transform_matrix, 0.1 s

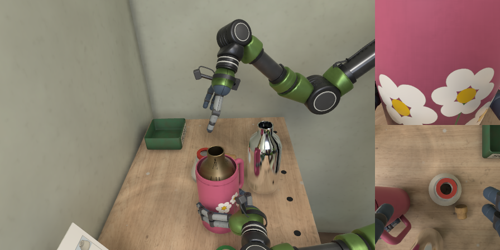R 677 46 255, 36 9 -93, 23 -97 0, 110, tips 0 -64 146, 12 63 146, -12 63 147. L 628 208 79, 72 -67 -18, -69 -73 0, 104, tips 0 59 146, 12 -62 146, -12 -62 146. Camera 507 735 686, 28 -79 -54, -96 -26 -11
right matrix: 0.905 0.227 0.359 0.677 0.211 -0.974 0.086 0.046 0.369 -0.002 -0.929 0.255; gripper: 0.110; thumb: 0.000 -0.064 0.146; index: 0.012 0.063 0.146; middle: -0.012 0.063 0.147
left matrix: 0.132 -0.685 0.716 0.628 -0.122 -0.728 -0.674 0.208 0.984 0.001 -0.180 0.079; gripper: 0.104; thumb: 0.000 0.059 0.146; index: 0.012 -0.062 0.146; middle: -0.012 -0.062 0.146

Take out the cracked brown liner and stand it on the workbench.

right matrix: 0.816 0.361 0.452 0.650 0.313 -0.932 0.180 0.074 0.486 -0.005 -0.874 0.294; index: 0.012 0.063 0.147
left matrix: 0.135 -0.685 0.716 0.628 -0.120 -0.729 -0.674 0.208 0.984 0.005 -0.180 0.079; gripper: 0.089; thumb: 0.000 0.013 0.141; index: 0.012 -0.024 0.145; middle: -0.012 -0.024 0.146
